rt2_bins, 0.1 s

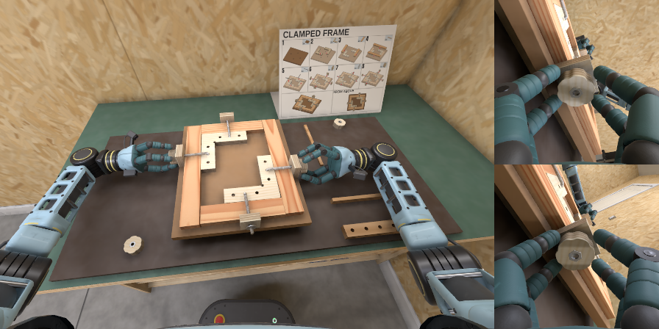R 473 -158 83, -13 99 0, 41 5 91, 33, tips 18 -24 131, 19 25 131, -19 25 131, -19 -25 131. L 505 218 83, 11 -99 0, -30 -3 95, 33, tips 18 25 131, 19 -24 131, -19 -24 131, -19 25 131. Base. Head 0 52. Camera 129 0 529, 61 0 -79, 0 -100 0

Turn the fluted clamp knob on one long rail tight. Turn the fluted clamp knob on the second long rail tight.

0 128 128 128 133 87 128 181 128 128 128 128 128 128 128 128 128 128 128 128 128 128 128 123 171 127 180 128 128 128 128 128 128 128 128 128 128 128 128 128 128 128 128 128
